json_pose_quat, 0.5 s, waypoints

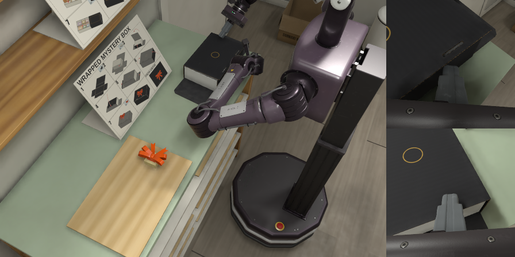R 513 -188 1000, 23 70 -67, 95 -31 1, 0. L 388 -114 964, 54 -54 -64, -71 -70 0, 0. Base. Camera -48 1029 2192, 29 -49 -82, -86 -51 0
{"right": {"position": [0.513, -0.188, 1.000], "rotation": [0.235, -0.738, -0.540, -0.329], "gripper": 0.000}, "left": {"position": [0.388, -0.114, 0.964], "rotation": [0.162, 0.836, -0.349, 0.391], "gripper": 0.000}, "base": [0.000, 0.000, 0.000]}

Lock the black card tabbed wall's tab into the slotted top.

{"right": {"position": [0.509, -0.189, 0.994], "rotation": [0.234, -0.741, -0.541, -0.321]}, "left": {"position": [0.390, -0.114, 0.964], "rotation": [0.164, 0.834, -0.352, 0.392]}}
